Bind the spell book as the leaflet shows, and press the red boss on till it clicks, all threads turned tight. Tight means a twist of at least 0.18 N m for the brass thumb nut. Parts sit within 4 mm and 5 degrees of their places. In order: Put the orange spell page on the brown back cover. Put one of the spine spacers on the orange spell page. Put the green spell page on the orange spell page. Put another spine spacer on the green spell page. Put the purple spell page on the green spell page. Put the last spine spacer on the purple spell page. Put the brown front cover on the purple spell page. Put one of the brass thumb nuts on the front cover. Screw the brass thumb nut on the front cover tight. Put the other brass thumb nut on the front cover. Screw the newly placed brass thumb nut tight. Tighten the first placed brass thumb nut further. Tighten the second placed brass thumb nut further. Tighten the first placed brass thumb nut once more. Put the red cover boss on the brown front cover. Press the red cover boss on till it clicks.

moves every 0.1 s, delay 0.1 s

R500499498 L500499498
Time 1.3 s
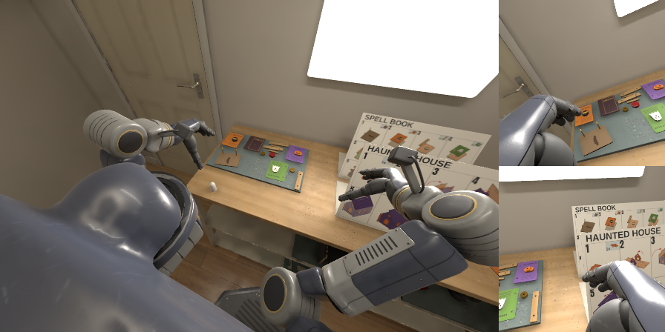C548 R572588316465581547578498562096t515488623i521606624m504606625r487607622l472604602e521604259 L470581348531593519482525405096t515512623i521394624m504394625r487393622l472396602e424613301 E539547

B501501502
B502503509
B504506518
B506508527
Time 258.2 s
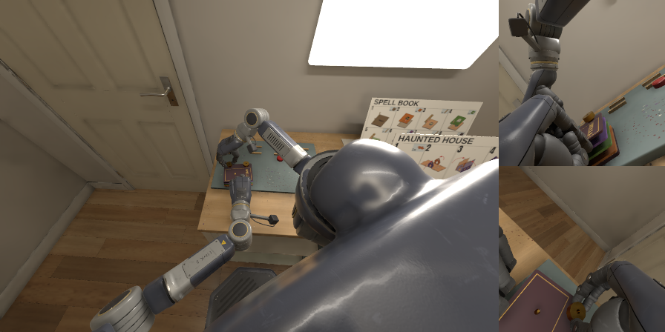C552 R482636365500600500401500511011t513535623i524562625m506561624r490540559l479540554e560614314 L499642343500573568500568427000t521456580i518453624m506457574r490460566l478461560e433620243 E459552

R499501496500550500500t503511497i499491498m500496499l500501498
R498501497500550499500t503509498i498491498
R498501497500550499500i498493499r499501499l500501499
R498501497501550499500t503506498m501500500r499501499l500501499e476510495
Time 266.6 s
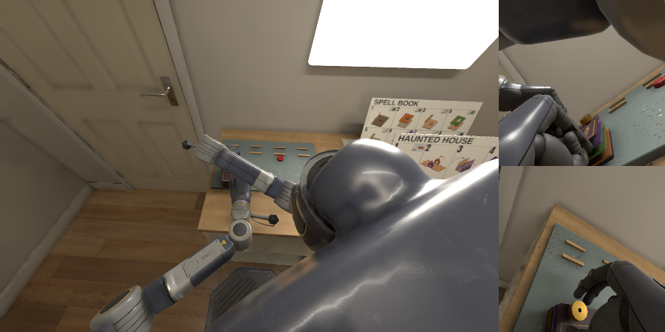C552 R480637364500600500534500594035t515523624i524573625m506572625r490541561l479539557e536620314 L499642343500573568500568427000t521456580i518453624m506457574r490460566l478461560e434620244 E459552

R500498499500489500500l500500502e510500499
R501499499500469500500r500500502
R502499499500455500500r500500502
R501499498500450500500r500499503e532504481
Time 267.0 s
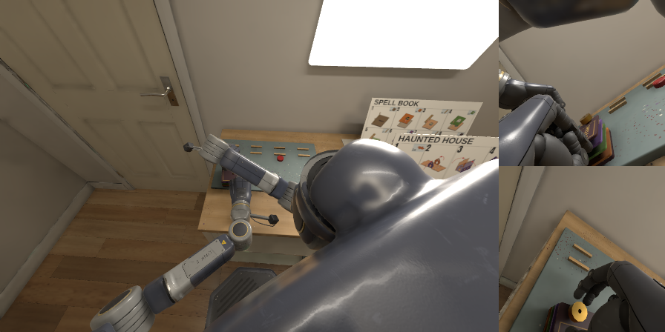C552 R480637364500600500504500600035t515522624i524572625m506572625r490541564l479539559e545622309 L499642343500573568500568427000t521456580i518453624m506457574r490460566l478461560e434620243 E459552

R500499498500450500500r500500502l500500501
R500499499500450501500r500499501
R500499500500450501500e527487509
R501499500500450501500
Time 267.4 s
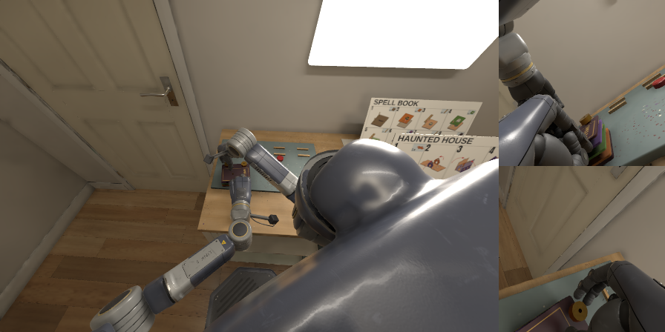C552 R480637364500600500434500575035t515522624i524572625m506572625r490540566l478539560e557620308 L499642343500573568500568427000t521456580i518453624m506457574r490460566l478461560e433620244 E459552

R501499500500449500500
R501499500500449500500
R500499500499450501500
R500499500499450501500
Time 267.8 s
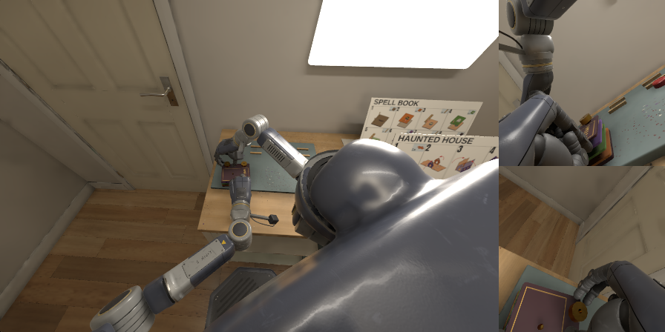C552 R480637364501600500400501509035t515522624i524572625m506572625r490540566l478539560e561609320 L499642343500573568500568427000t521456580i518453624m506457574r490460566l478461560e433620243 E459552

R499498499500450500500
R499498499500450500500
R499499499500450501500e470470533
R499499499500450501500
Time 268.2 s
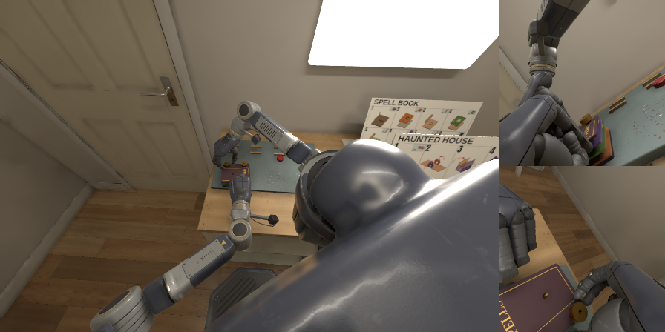C552 R480637365501600500421500438035t515522624i524572625m506572625r490540566l478539560e551597335 L499642343500573568500568427000t521456580i518453624m506457574r490460566l478461560e433620243 E459552

R499498499500461500500
R499499499500481500500
hold
R501499499
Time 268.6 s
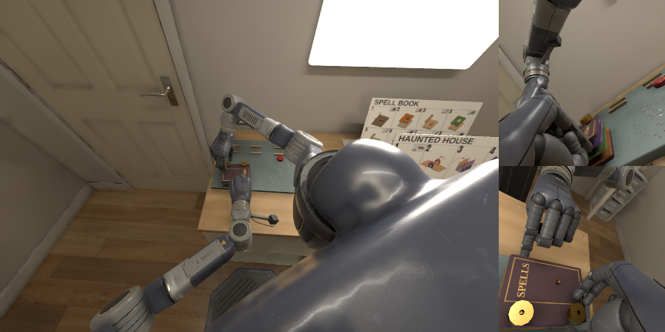C552 R480636365500600499456499410035t515522624i524572625m506572625r490540566l478539560e544591340 L499642343500573568500568427000t521456580i518453624m506457574r490460566l478461560e434620243 E459552

hold
hold
R499500499t500504500i500496500m500496500
R499501500t500505500i500490500m500490500
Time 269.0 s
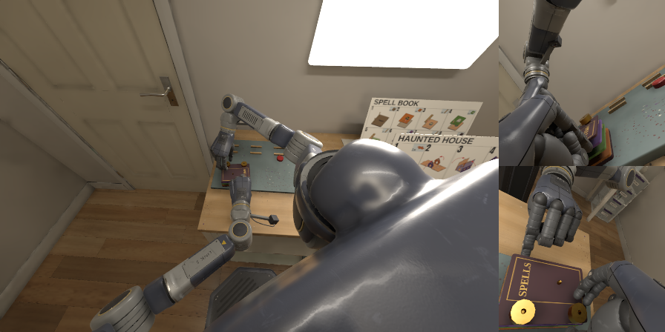C552 R480636365500600499456500410034t515522624i524572625m506572625r490540566l478539560e544591340 L499642343500573568500568427000t521456580i518453624m506457574r490460566l478461560e434620243 E459552

Rt500505500i500495500m500496500
R500500499t500504500i500495500m500495500
Rt500504500i499500500m500497500
R500500499501503500500t500504500
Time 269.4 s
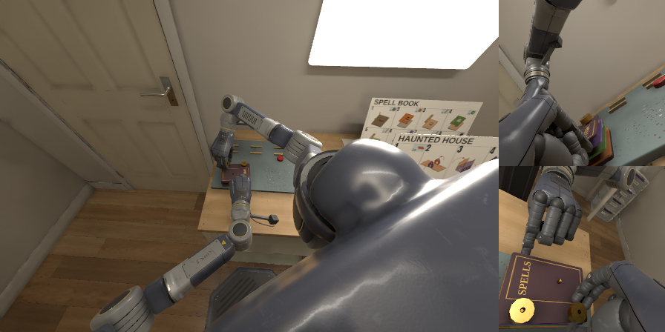C552 R480637365500600499456500410022t515528624i524565626m506565625r490540566l478539560e543591340 L499642343500573568500568427000t521456580i518453624m506457574r490460566l478461560e434620243 E459552

R500500498501521500500t500503499i499497499m500499499l500500499
R501499498500540500500t500507497i500494498m500498498r500500497l500500497e531521481
R502499498500549500500t501511496i500493498m500496498l501500497
R501499497500550500500t503512496m500495498r500500497
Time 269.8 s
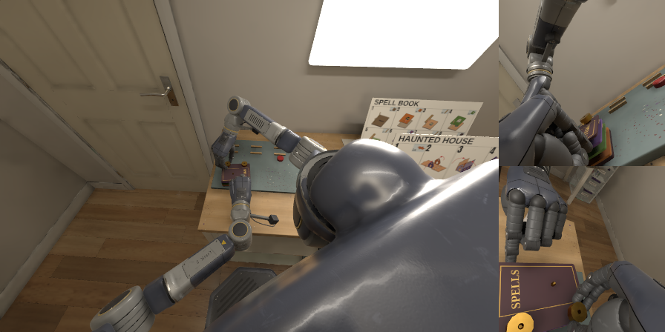C552 R480637365501600500424500435017t514531623i524564625m506563624r490540565l478539558e554599332 L499642343500573568500568427000t521456580i518453624m506457574r490460566l478461560e434620243 E459552

R500500496500550500500t503512497i499493498m500494498r500500497l501501498e525527466
R500500497500550500500t501497502i500499501m500501501r500500503l500500503e520525465
R500500496500550500500t502498501i499500500m500501501l500500502
R499501496500550500500t502506499i498496499m500499500r500501501l501500500
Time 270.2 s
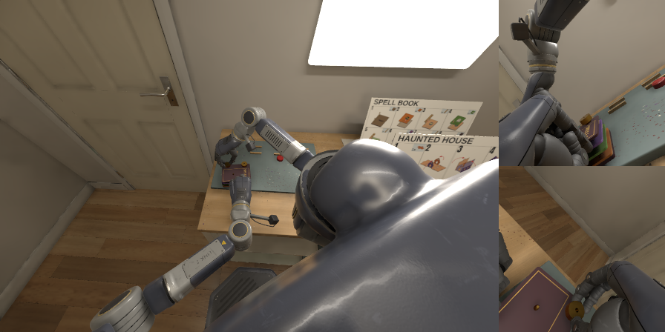C552 R480637365500600500400500505013t513533623i525564625m506560624r490539564l478540558e562611318 L499642343500573568500568427000t521456580i518454624m506457574r490460566l478461560e433620243 E459552

R499501497501550500500t502501500i499498499m501500500r500501501l501500501
R499501497501550500500t502508498i499495499m501498499r500501499l501500499
R498501497500550499500t503512496i499493498m500496498r500500497l500500498
R498501498500550499500t503514496i498492498r500500497e475511495
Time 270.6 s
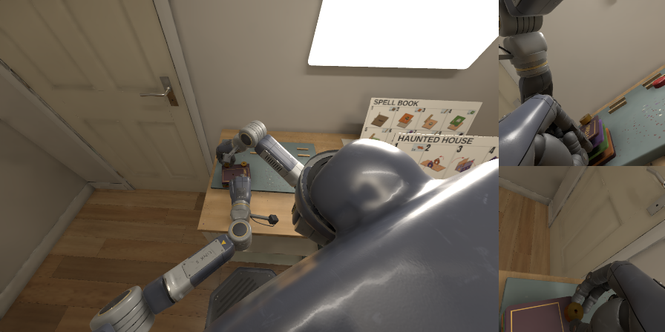C552 R480637365499600500431500572012t513534623i524562625m506559624r490540565l479540558e555620307 L499642343500573568500568427000t521456580i518453624m506457574r490460566l478461560e433620244 E459552

R498500498501550499500t503511497m500497499r500500497l501500498
R499500498501550499500t503509498r500500497l501501498
R499500498500550499500t503507498i499494499m500499500l501501498e466495521
R499500499500547499500t503505499i499495499m500500501r500500497l500500498
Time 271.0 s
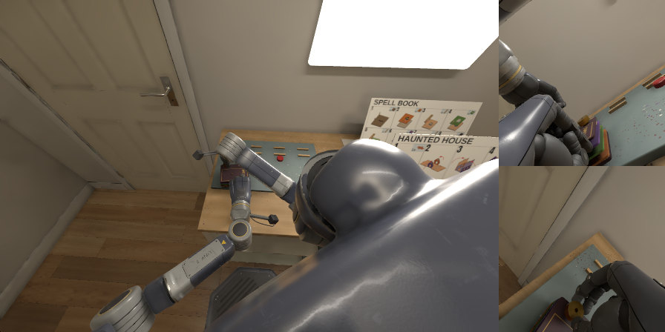C552 R480637364499600500499500600009t513536623i524562625m506557623r490540561l479540555e543621312 L499642343500573568500568427000t521456580i518453624m506457574r490460566l478461560e433620244 E459552

R499500499500530499500t503503499i499496499m500502501r500501497l500500498
R499500498500511499500t503501500i499497499
Rt503501500m500503501r500502499l500501499
Rt504501500i499497499r500501501l500500501
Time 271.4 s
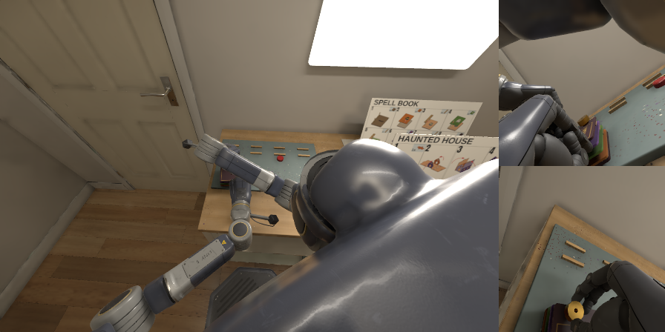C552 R479637364500600500535500594013t512533624i524564626m506559624r490541558l479540553e537620315 L499642343500573568500568427000t521456580i518453624m506457574r490460566l478461560e434620244 E459552

Rt502501500i499498500r500500502
Rt500501500i500499500m500499500r500499500l500499500
Rt499501500i500500499l500500499
Rt500499499i500501499m500501499
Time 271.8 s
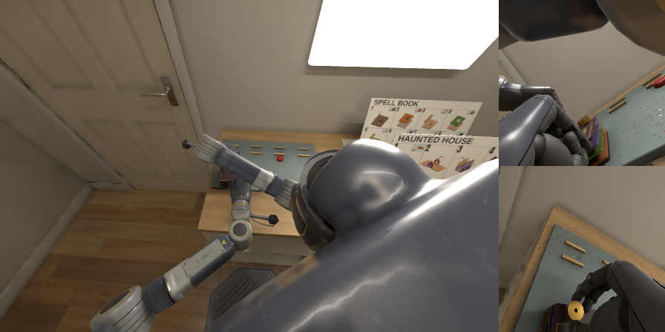C552 R479637364500600500535500594016t512531624i524565626m506560625r490541558l478540553e537620315 L499642343500573568500568427000t521456580i518453624m506457574r490460566l478461560e434620244 E459552

R500500499t500498499i500502499m500503499
Rt500496499i500504500m500505499
Rt502491501i500507501m500511501r500500502l500500502
Ri500505500m500509501
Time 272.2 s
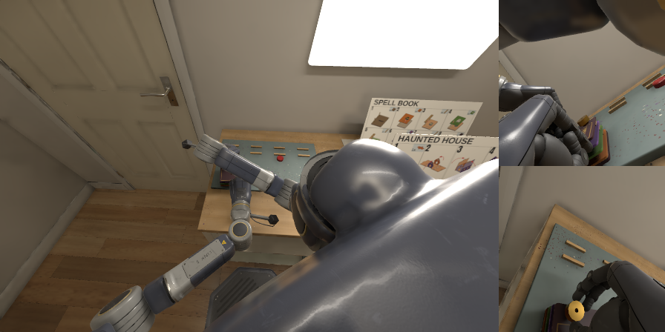C552 R479637364500600500534500594025t512527623i524570625m506566624r490541558l478540553e537620315 L499642343500573568500568427000t521456580i518453624m506457574r490460566l478461560e434620244 E459552

Rr500499506l501499505
Ri499500500
Rt501499500r500500504l501499504
R497499498t501500500m500500501r500500502l500500502
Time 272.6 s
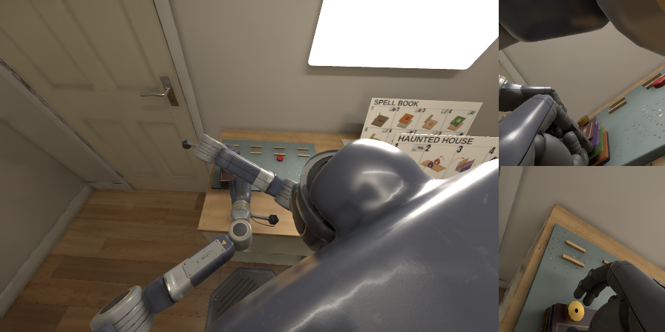C552 R479637364500600500534500594035t514522624i524572626m506572625r490540564l479539558e537620315 L499642343500573568500568427000t521456580i518453624m506457574r490460566l478461560e434620244 E459552

R495498498500496500500r500500502
R497498499500479500500l500500501
R500499499500460500500e531506486
R502499498500452500500
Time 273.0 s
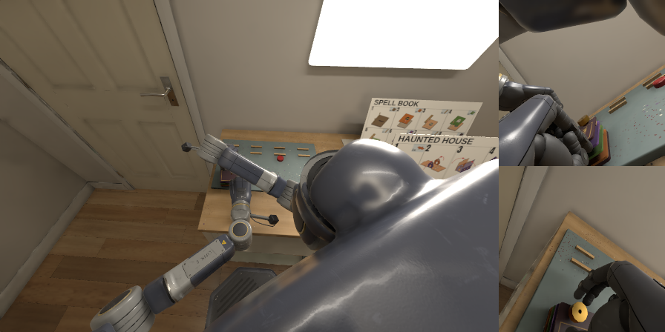C552 R478637364500600499504501600035t515522624i523572626m506572626r490540566l479539559e543621312 L499642343500573568500568427000t521456580i518453624m506457574r490460566l478461560e434620243 E459552

R502499499500450501500e534501485
R501499499500450501500
R500499500501450501500
R500499500500450500500
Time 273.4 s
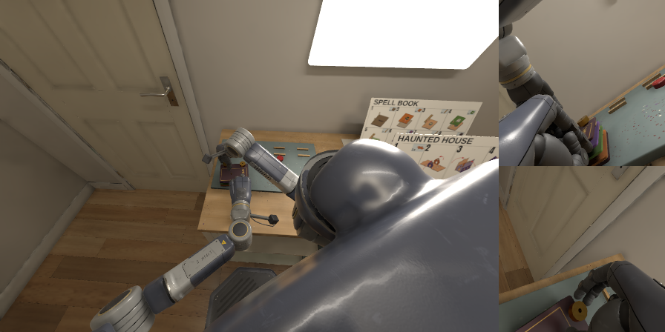C552 R478637364500600500434500575035t515522624i523572626m506572626r490540566l479539560e555619308 L499642343500573568500568427000t521456580i518453624m506457574r490460566l478461560e433620244 E459552

R501499500500450500500
R501499500500450501500
R501498500500450501500
R500498500500449500500
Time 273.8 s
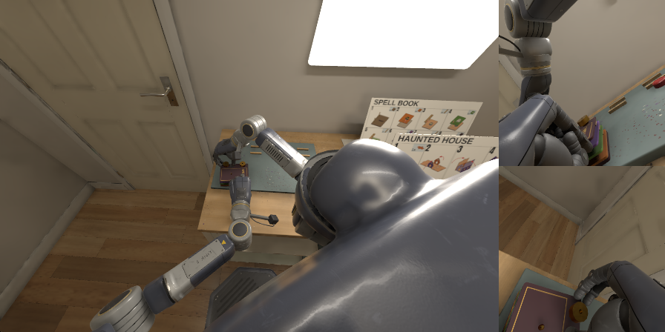C552 R479637365501600500400501510035t515522624i523572626m506572626r490540566l479539560e561610319 L499642343500573568500568427000t521456580i518453624m506457574r490460566l478461560e433620243 E459552

R499499500500449500500e487470538
R499499500499450501500
R500498500499450501500
R499498499500450500500
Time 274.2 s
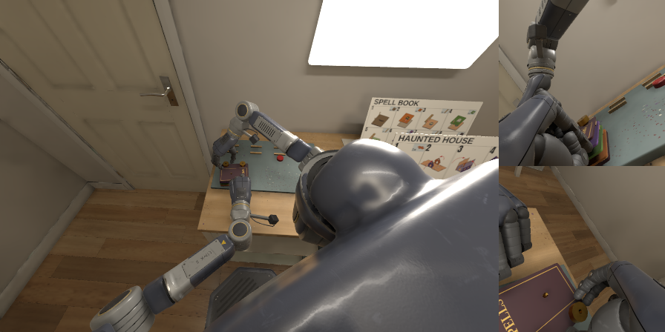C552 R479636365500600499421500438035t515522624i523572626m506572626r490540566l479539560e553597334 L499641343500573568500568427000t521456580i518453624m506457574r490460566l478461560e433620243 E459552

R499499499501454500500
R499499499500471500500e477482513
R500499499500490500500
hold
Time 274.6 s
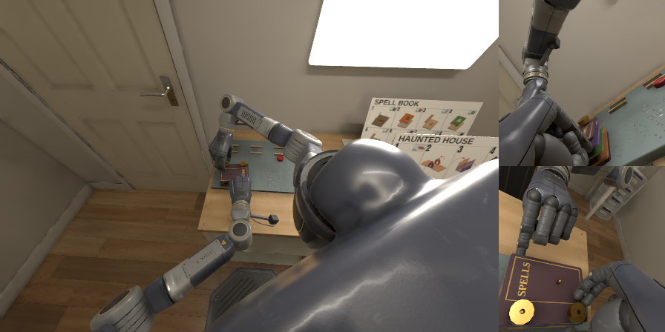C552 R479636365500600500456500410035t515522624i523572626m506572626r490540566l479539560e543590341 L499641343500573568500568427000t521456580i518453624m506457574r490460566l478461560e434620243 E459552

hold
hold
hold
R499500499t500505500i500494500m500494500
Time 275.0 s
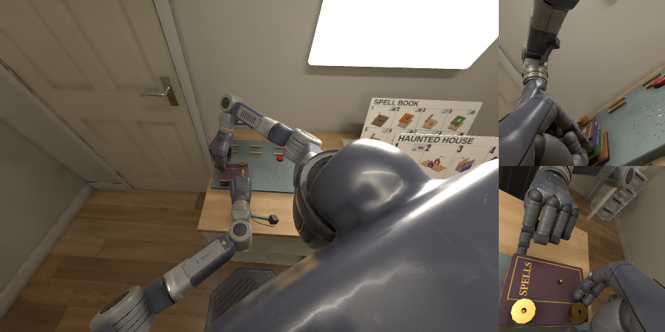C552 R479636365500600500456500410035t515522624i523572626m506572626r490540566l479539560e543590341 L499642343500573568500568427000t521456580i518453624m506457574r490460566l478461560e434620243 E459552

R499501499
Rt500505500i500494500m500494500
Rt500504500i500494500m500495500
Rt500504500
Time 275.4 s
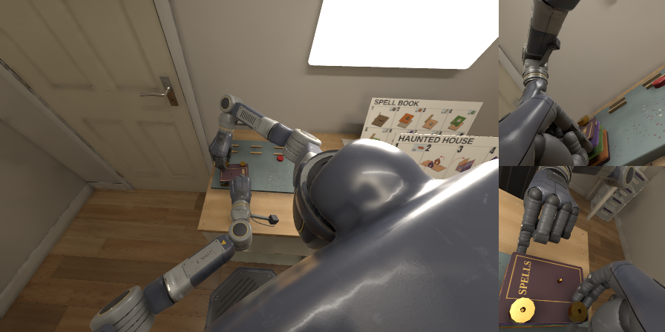C552 R478637365500600500456500410023t515527624i523566626m506565626r490540566l479539560e543590341 L499642343500573568500568427000t521456580i518453624m506457574r490460566l478461560e434620243 E459552

R500499499500503500500t500504500i500498499m500499499
R501500499500521500500t500504499i500497499m500497499
R501500498501540500500t501510497i499494498m500494497r500500497l500500498
R501499498501548500500t502515495i499491497m500491496e536525474
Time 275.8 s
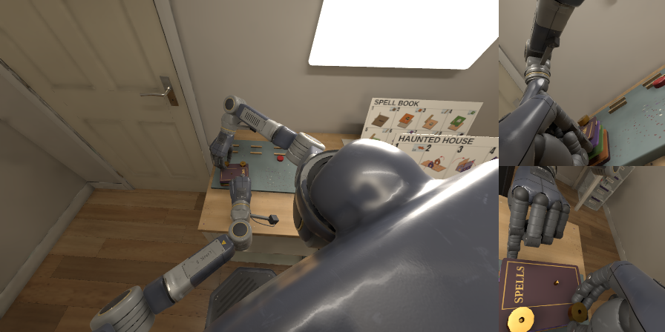C552 R479637365501600500431500428018t514530624i524563625m506564625r490540565l479539559e550596336 L499642343500573568500568427000t521456580i518453624m506457574r490460566l478461560e434620243 E459552

R501499498500550500500l501500497
R500499497500550500500t503516495i499491498m500491497r500500497l501501497
R499499497500550500500t502512496e520526467
R499499497500550500500r500500497l500500498
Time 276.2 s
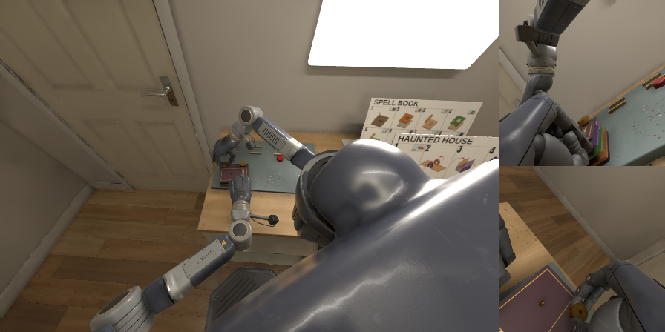C552 R479637365501600500400501495010t515534623i524559625m506560624r491540561l479540556e561607322 L499642343500573568500568427000t521456580i518453624m506457574r490460566l478461560e433620243 E459552

R499499497500550500500t502511497r500500497l500500498
R499500497500550500500t502509497i499495498m500495498l500500498
R499500497500550500500t502506499i499497499m500496499r499501497l500501498
R499500497500550499500t501504499l500501498
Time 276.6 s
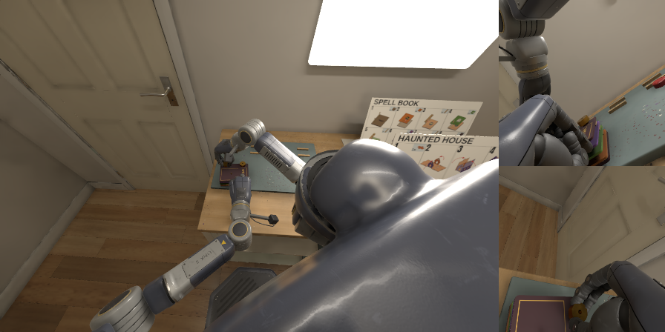C552 R478637365499600500424500565011t515534623i524559625m506560624r490540558l479540553e559617310 L499641343500573568500568427000t521456580i518453624m506457574r490460566l478461560e433620243 E459552

R499500497500550499500t501502500i499498500m500498500e474511496
R499500498500550499500t500501500i499500500m501500500r500502500
R499501499500551499500i499499500m500499500r500501502l500500502
R499501498500551499500t501500500r500500503l500499503e463496520
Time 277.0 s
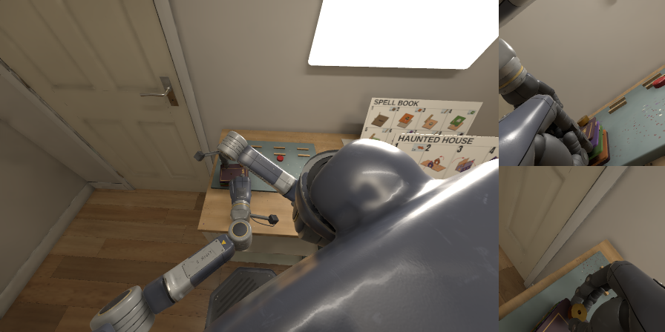C552 R478637365499600500490500599012t514533624i524560625m506561625r490542558l479541552e546621311 L499642343500573568500568427000t521456580i518453624m506457574r490460566l478461560e433620244 E459552

R499500498500547499500i500499500r500499504l500499503
R500500498500529498500t501500500r500499503l500499503
R500500498500510498500i500501499m500500499r500499503
R500501498499502499500t500501500l501500502
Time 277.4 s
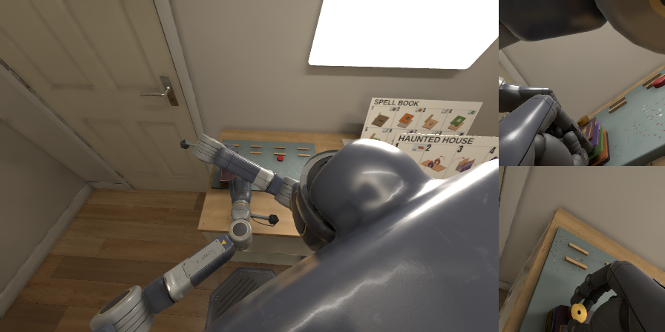C552 R478636365500600501534499594014t515531624i524560625m506561625r490541562l478540556e537619317 L499641343500573568500568427000t521456580i518453624m506457574r490460566l478461560e434620244 E459552

Ri500499500m501499500r500500502
Rt500502500i499497500m501497500
Rt500505499i499495500m500496500r500500499
Rt500505499i499498499m500498499l500500498
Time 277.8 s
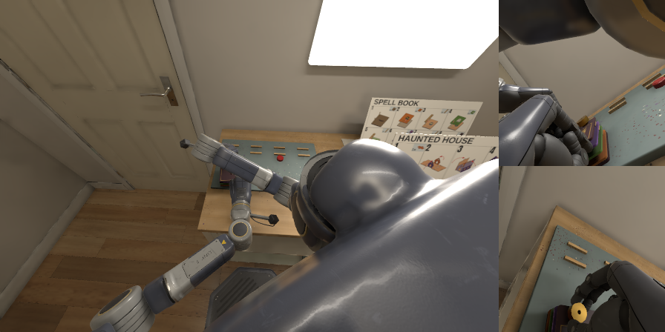C552 R478636365500600500535500594014t515532624i524560626m506561626r490541564l479540557e536618317 L499641343500573568500568427000t521456580i518453624m506457574r490460566l478461560e434620244 E459552

R500501498r500501497
R500502498t500502499i500498499m500498499
Rt500501500r500500499
Rt500499500r500500501l500500501
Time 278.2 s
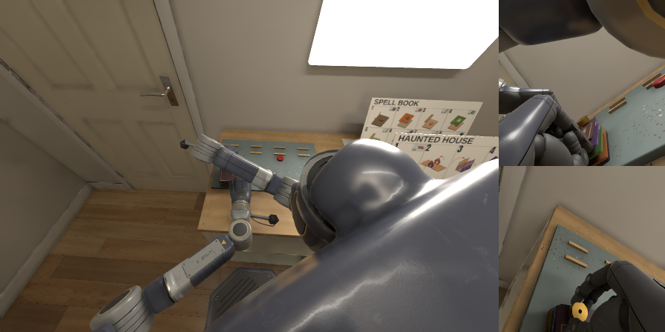C552 R478637364500600500534500594011t515533624i525560625m506560625r490541561l479540555e536619317 L499641343500573568500568427000t521456580i518453624m506457574r490460566l478461560e434620244 E459552

Ri499498500
Rr500500502
Rt501500500i499500500m501500500l501500501 L499499498
Rt500496500i499504500m501505500r500499502l501500502 L499499497
R500499498t500492500i500510500m500510500r500500502l500500502 L498499497
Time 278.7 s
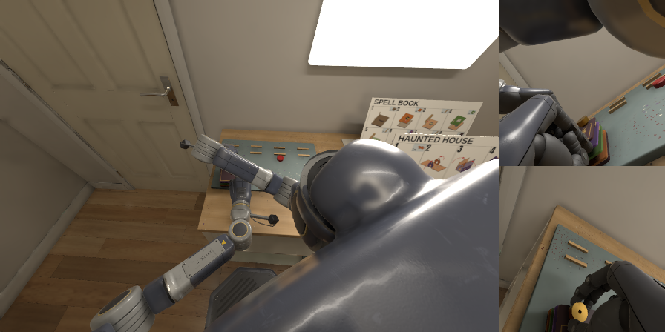C552 R478637364500600500534500594013t515532624i524560625m506560625r490541563l479540557e536619317 L499641343500573568500568427000t521456580i518453624m506457574r490460566l478461560e433620243 E459552

R500498497t500491500i500511500m500511500r500500502 L495500497
R500498497500489500500i500509500m500508500r500500502l500500502 L494500497
R500498498500468500500i500504500e526504489 L494499498
R501499499500454500500 L496499499
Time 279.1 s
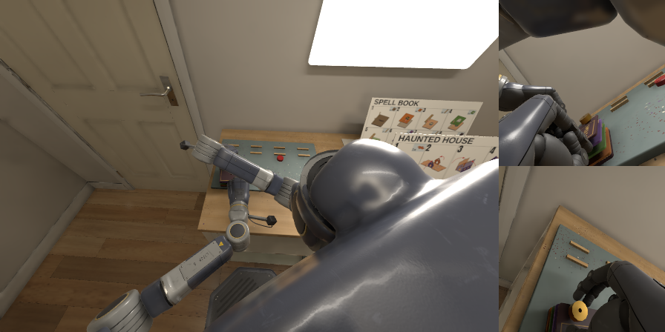C552 R478637364500600499522501598033t515523624i524572626m506571625r490541565l479540559e541620314 L497641342500573568500568427000t521456580i518453624m506457574r490460566l478461560e432621241 E459552

R502499499500451501500e536503482 L499499500
R501499499500450501500 L500500501
R500499499501450501500e531492498
R500499499501450501500 L499499499
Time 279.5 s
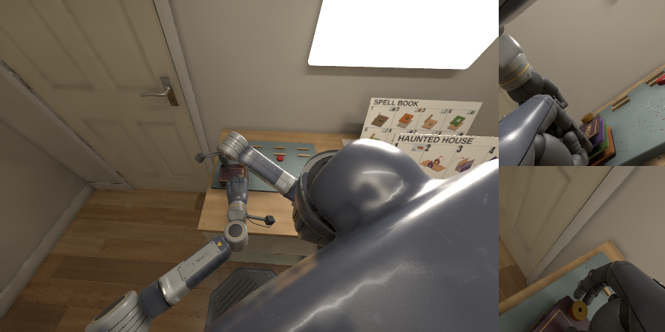C552 R478637364501600499450501586035t515522624i524572626m506572625r490540566l479540560e555619309 L496642343500573568500568427000t521456580i518453624m506457574r490460566l478461560e432621242 E459552

R501499500500450500500
R501498500500449500500
R501498501500450501500
R500499501499450501500
